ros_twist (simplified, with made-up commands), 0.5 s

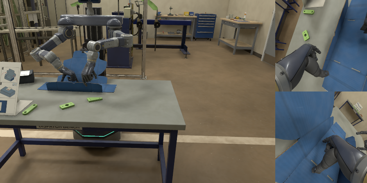R 445 -93 12, 1 -1 -100, -20 98 -1, 74, tips 15 -13 121, 15 108 123, 6 44 75, -9 41 66, -21 39 59. L 594 101 91, -29 22 -93, -72 59 37, 51, tips 15 -2 125, 15 -92 125, 6 -44 74, -10 -40 66, -22 -39 60. Base. Camera 1939 433 601, -92 -1 -40, -2 100 2

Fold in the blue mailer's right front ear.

right_twist: {linear: {x: 0.000, y: 0.001, z: 0.000}, angular: {x: 0.00, y: 0.00, z: 0.00}}
right_gripper: {position: 0.059}
right_thumb: {thumb_x: 0.000, thumb_y: 0.000, thumb_z: 0.000}
right_index: {index_x: 0.000, index_y: 0.000, index_z: 0.000}
right_middle: {middle_x: 0.000, middle_y: 0.000, middle_z: 0.000}
right_ring: {ring_x: 0.000, ring_y: 0.000, ring_z: 0.000}
right_little: {little_x: 0.000, little_y: 0.000, little_z: 0.000}
left_twist: {linear: {x: 0.024, y: 0.176, z: -0.112}, angular: {x: -0.45, y: -0.12, z: -0.74}}
left_gripper: {position: 0.051}
left_thumb: {thumb_x: 0.000, thumb_y: 0.000, thumb_z: 0.000}
left_index: {index_x: 0.000, index_y: 0.000, index_z: 0.000}
left_middle: {middle_x: 0.000, middle_y: 0.000, middle_z: 0.000}
left_ring: {ring_x: 0.000, ring_y: 0.000, ring_z: 0.000}
left_little: {little_x: 0.000, little_y: 0.000, little_z: 0.000}
cmd_vel: {linear: {x: 0.000, y: 0.000}, angular: {z: 0.000}}
